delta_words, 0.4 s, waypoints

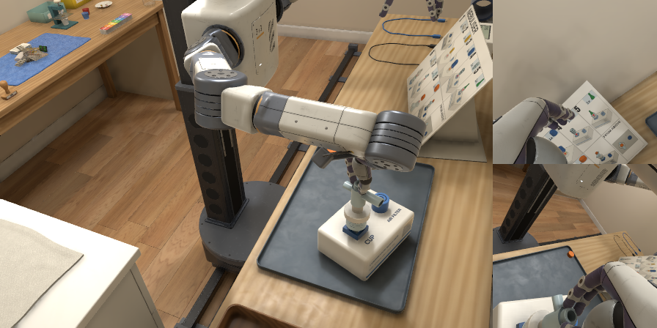R 158 572 592, 6 100 7, -8 -7 99, 14, tips 15 31 124, 24 59 126, 7 59 125, -10 43 56, -22 42 51. L 346 425 1005, 0 100 0, -91 0 42, 96, tips 15 12 123, 21 -106 124, 4 -106 125, -13 -107 122, -28 -104 102. Camera 796, -7 65 76, 99 10 0

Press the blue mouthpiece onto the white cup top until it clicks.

R left 1 down 18 tipaway 0 close 13t502520493i498488496m499491496r500500500l500500500 L right 0
